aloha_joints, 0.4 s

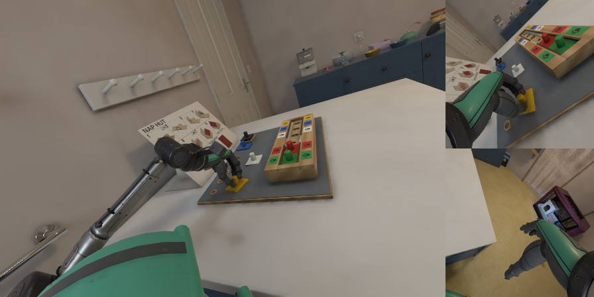R joints 144 28 -63 101 -92 114 -109, 475 -43 259, 0 0 -100, 100 0 0, 96, tips 15 -12 123, 21 106 124, 4 106 125, -13 107 122, -28 104 102. L joints 126 146 -77 136 74 -69 30, 312 569 37, 14 13 -98, -75 -63 -19, 15, tips 15 -31 124, 24 -62 125, 6 -60 126, -10 -40 66, -21 -39 59. Torso joints 63. Base. Head 72 11. Camera 216 89 293, 20 93 -30, 87 -31 -38
[2.194, 2.546, -1.338, 2.371, 1.284, -1.204, 0.525, 0.16, 0.015, -0.031, 0.124, 0.024, -0.062, 0.125, 0.006, -0.060, 0.126, -0.010, -0.040, 0.066, -0.021, -0.039, 0.059, 2.505, 0.481, -1.105, 1.758, -1.606, 1.993, -1.895, 1.00, 0.015, -0.012, 0.123, 0.021, 0.106, 0.124, 0.004, 0.106, 0.125, -0.013, 0.107, 0.122, -0.028, 0.104, 0.102, 0.063, 0.000, 0.000, 0.000, 1.259, 0.200]

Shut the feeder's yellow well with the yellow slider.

[2.199, 2.517, -1.279, 2.351, 1.322, -1.254, 0.519, 0.00, 0.015, -0.037, 0.123, 0.024, -0.057, 0.125, 0.006, -0.055, 0.124, -0.010, -0.040, 0.066, -0.022, -0.039, 0.059, 2.509, 0.479, -1.103, 1.755, -1.605, 1.995, -1.897, 1.00, 0.015, -0.012, 0.123, 0.021, 0.106, 0.124, 0.004, 0.106, 0.125, -0.013, 0.107, 0.122, -0.028, 0.104, 0.102, 0.062, 0.000, 0.000, 0.000, 1.258, 0.200]
